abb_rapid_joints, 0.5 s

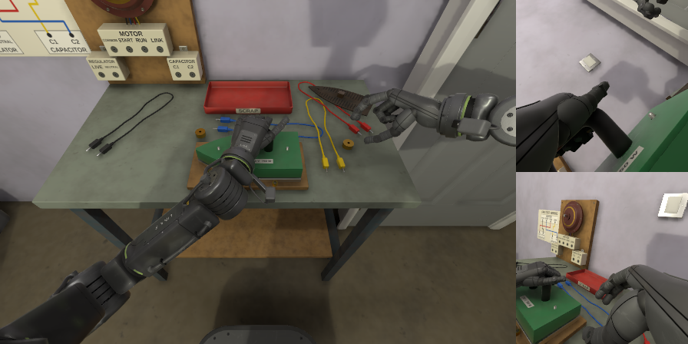R joints 113 83 -114 124 114 -23 11, 467 -197 150, 7 63 -77, 89 32 34, 38, tips 13 15 104, 20 64 105, 5 65 105, -8 34 56, -18 32 50. L joints 25 19 -49 121 -27 -51 46, 534 -14 78, 77 -21 -60, -55 26 -79, 0, tips 56 -80 66, 18 -41 63, 4 -39 60, -10 -37 57, -24 -38 54. Torso joints 590. Base. Head 0 52. Camera 128 -1 453, 61 0 -79, 0 -100 0
T_ROB_R: MoveAbsJ [112.7,83.4,-114.3,124.0,114.2,-23.4,10.6], vmax, fine, tool0;
T_ROB_R: g_MoveTo 37.5;
T_ROB_R: Set_thumb [12.6,14.6,104.1];
T_ROB_R: Set_index [19.5,64.4,105.5];
T_ROB_R: Set_middle [5.3,65.0,104.8];
T_ROB_R: Set_ring [-8.1,33.7,55.8];
T_ROB_R: Set_little [-17.9,32.4,50.4];
T_ROB_L: MoveAbsJ [24.6,19.0,-48.7,121.2,-27.4,-51.3,46.4], vmax, fine, tool0;
T_ROB_L: g_MoveTo 0.0;
T_ROB_L: Set_thumb [56.3,-79.7,66.3];
T_ROB_L: Set_index [18.4,-41.4,62.7];
T_ROB_L: Set_middle [4.5,-39.2,60.2];
T_ROB_L: Set_ring [-9.7,-37.2,57.4];
T_ROB_L: Set_little [-24.0,-37.9,54.0];
Set_torso [589.8];
Set_base [0.0,0.0,0.0];
Set_head [0.0,52.1];

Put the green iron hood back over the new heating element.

T_ROB_R: g_MoveTo 37.7;
T_ROB_R: Set_thumb [12.8,14.3,104.2];
T_ROB_R: Set_middle [5.3,65.2,104.8];
T_ROB_R: Set_little [-17.8,32.9,49.9];
T_ROB_L: MoveAbsJ [24.1,19.1,-48.7,120.8,-27.9,-50.7,46.8], vmax, fine, tool0;
T_ROB_L: Set_thumb [53.9,-80.3,66.3];
T_ROB_L: Set_index [18.4,-40.4,60.7];
T_ROB_L: Set_middle [4.5,-39.2,58.2];
T_ROB_L: Set_ring [-9.7,-37.2,56.4];
T_ROB_L: Set_little [-25.0,-37.9,54.0];
Set_head [-0.2,51.9];
